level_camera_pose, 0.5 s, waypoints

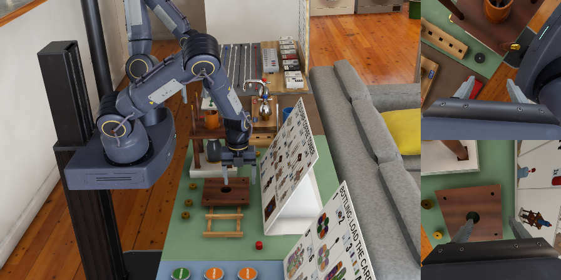R 36 872 1369, 0 100 0, 100 0 -8, 80. L -109 710 1720, -1 100 -1, -92 -1 -39, 72. Base. Camera 933, -3 46 89, 100 7 0
R509718592500600500600500492080 L473677680499600499408499461072 B500500500

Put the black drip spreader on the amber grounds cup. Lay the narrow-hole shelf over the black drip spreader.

R509719592 L487721682500600501402500521072
